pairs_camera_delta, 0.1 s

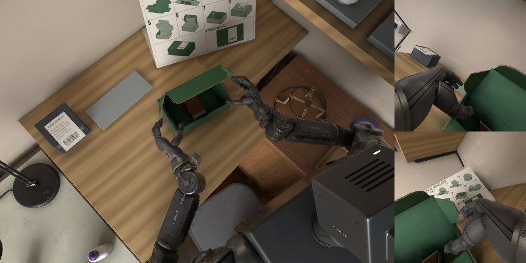R 118 -141 933, -94 -21 28, 26 -95 15, 70, tips 13 -2 104, 17 81 105, 3 81 105, -11 81 102, -24 81 89. L -86 -23 880, 12 -86 50, 98 20 10, 50, tips 13 -8 104, 17 -70 106, 3 -71 105, -10 -71 102, -23 -73 92. Base. Camera 943, 6 -30 -95

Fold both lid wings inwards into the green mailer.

R: position x=+30 y=-5 z=-3 rotation rx=+9.1 ry=+10.5 rz=-11.7 grip=-1 thumb thumb_x=+0 thumb_y=+0 thumb_z=+0 index index_x=+0 index_y=+0 index_z=+0 middle middle_x=+0 middle_y=+0 middle_z=+0 ring ring_x=+0 ring_y=+0 ring_z=+0 little little_x=+1 little_y=+0 little_z=+0 | L: position x=-20 y=+10 z=-28 rotation rx=-5.2 ry=-6.0 rz=+8.4 grip=+1 thumb thumb_x=+0 thumb_y=+0 thumb_z=+0 index index_x=+0 index_y=-1 index_z=+0 middle middle_x=+0 middle_y=+0 middle_z=+0 ring ring_x=+0 ring_y=+0 ring_z=+0 | base forward=+0 left=+0 turn_left=+0.0
